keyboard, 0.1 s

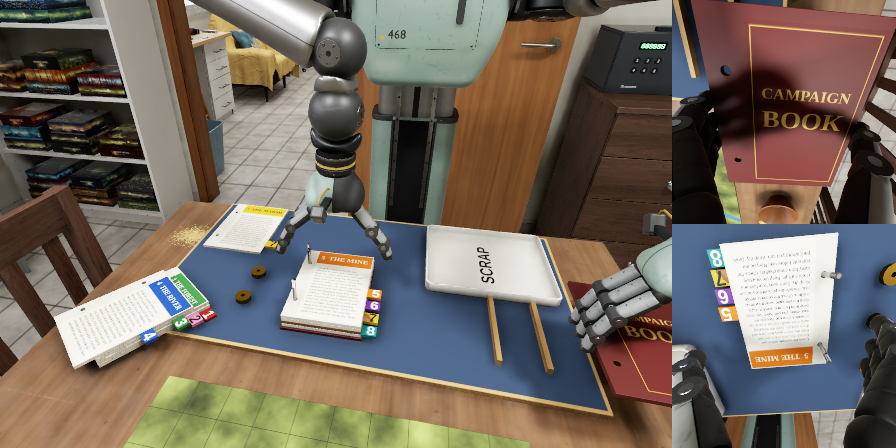R -5 397 545, -2 100 0, -98 -2 20, 126, tips 0 -88 137, 23 87 139, 0 87 139, -23 87 139. L 381 386 337, -4 100 1, 98 4 -21, 126, tips 0 78 144, 23 -72 146, 0 -72 146, -23 -72 146. Base. Camera 506, 0 54 84, 100 1 0

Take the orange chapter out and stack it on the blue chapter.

R> a1 f14 x1 thumb 0 3 2 index 0 -3 3 middle 0 -4 3 ring 0 -3 2 L> x9
